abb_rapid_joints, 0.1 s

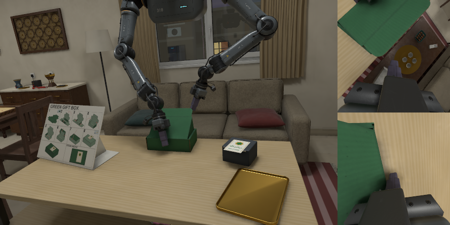R joints 28 9 -83 50 -12 -27 2, 421 -5 52, 33 25 -91, 94 -3 34, 0. L joints 16 47 -86 108 -19 -37 49, 182 94 163, 7 -39 -92, -83 -53 16, 0. Torso joints 748. Base. Camera 1464 399 545, -90 -32 -29, -30 95 -10
T_ROB_R: MoveAbsJ [27.6,9.1,-82.7,50.3,-11.6,-27.3,2.0], vmax, fine, tool0;
T_ROB_R: g_MoveTo 0.0;
T_ROB_L: MoveAbsJ [15.9,47.1,-85.7,108.2,-18.8,-36.7,49.5], vmax, fine, tool0;
T_ROB_L: g_MoveTo 0.0;
Set_torso [748.4];
Set_base [0.0,0.0,0.0];

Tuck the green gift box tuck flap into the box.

T_ROB_R: MoveAbsJ [27.4,9.4,-82.9,50.5,-10.7,-27.1,1.9], vmax, fine, tool0;
T_ROB_L: MoveAbsJ [24.5,38.7,-82.3,101.7,-45.7,-25.2,57.1], vmax, fine, tool0;
